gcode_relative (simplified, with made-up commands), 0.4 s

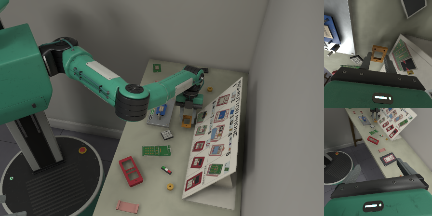R 593 -57 297, -12 79 -61, 83 42 37, 110. L 371 634 36, 27 -20 -94, 60 80 0, 39. Base. Camera 1100 133 1126, -58 30 -76, 46 89 0

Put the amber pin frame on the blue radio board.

T2 G91 G1 X-26.5 Y-16.6 Z54.0 A0.0 B0.0 C0.0 S29.1
